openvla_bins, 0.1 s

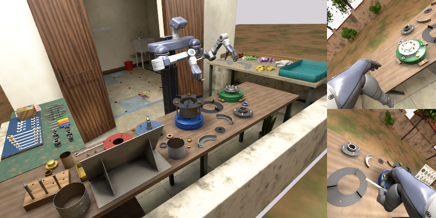R 290 -229 1526, 9 88 47, 27 43 -86, 0, tips 17 37 106, 19 54 107, 7 45 65, -10 42 57, -21 41 52. L 671 -499 1853, 9 88 47, -52 -36 77, 96, tips 15 12 123, 21 -106 124, 4 -106 125, -13 -107 122, -28 -104 102. Base. Camera 782, -9 -88 -47

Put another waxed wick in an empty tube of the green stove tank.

133 122 127 129 123 127 0 128 128 128 128 128 128 128 128 128 128 128 128 128 128 128 128 128 128 128 128 128 255 128 128 128 128 128 128 128 128 128 128 128 128 128 128 128 128 128 128
